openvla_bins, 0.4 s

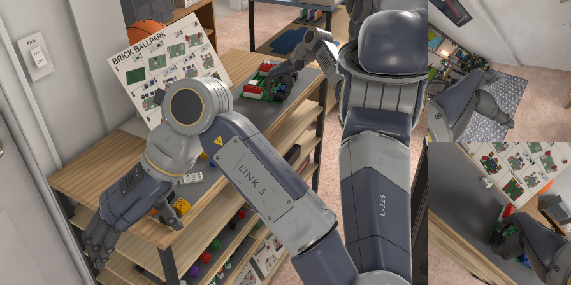R 223 -163 1380, 8 79 61, -90 -20 38, 26, tips 15 26 124, 24 67 125, 6 67 124, -10 42 56, -22 42 51. L -112 138 597, 8 79 61, 95 -26 20, 96, tips 15 12 123, 21 -106 124, 4 -106 125, -13 -107 122, -28 -104 102. Base. Camera 755, -9 -79 -60

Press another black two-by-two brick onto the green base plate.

128 126 126 128 128 128 30 128 123 130 128 130 129 128 130 129 128 128 128 128 128 128 128 128 128 128 128 128 255 128 128 128 128 128 128 128 128 128 128 128 128 128 128 128 128 128 128
